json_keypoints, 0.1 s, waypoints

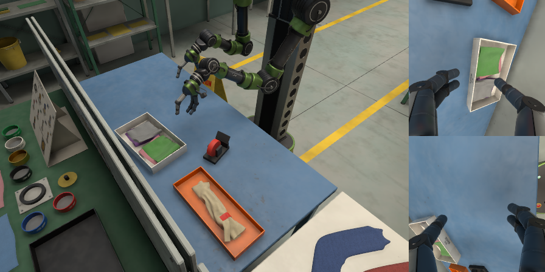R 468 -206 122, 34 1 -94, -92 19 -33, 109, tips 0 -64 146, 12 62 147, -12 63 147. L 687 86 167, 48 5 -88, 87 13 48, 62, tips 0 40 145, 12 -39 147, -12 -39 147. Base. Camera 1140 888 944, -40 -57 -72, -80 60 -3
{"right": {"points": [427.4, -206.8, 234.8, 528.1, -217.6, 143.7, 408.8, -193.6, 100.5], "thumb": [0.0, -63.6, 145.9], "index": [11.5, 62.5, 147.1], "middle": [-11.5, 62.8, 146.9]}, "left": {"points": [629.4, 80.0, 272.6, 722.4, 91.6, 187.1, 651.2, 81.0, 147.6], "thumb": [0.0, 40.4, 145.4], "index": [11.5, -38.9, 146.6], "middle": [-11.5, -38.7, 146.9]}, "base": [0.0, 0.0, 0.000]}

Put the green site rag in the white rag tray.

{"right": {"points": [427.1, -206.8, 235.4, 527.5, -217.8, 143.9, 407.8, -193.5, 101.1], "index": [11.5, 62.8, 147.0], "middle": [-11.5, 62.7, 146.9]}, "left": {"points": [594.7, 81.3, 279.9, 693.5, 95.0, 199.5, 617.0, 84.2, 153.7], "thumb": [0.0, 43.4, 145.3], "index": [11.5, -43.1, 146.6], "middle": [-11.5, -42.7, 146.9]}, "base": [-0.3, -0.5, 0.000]}
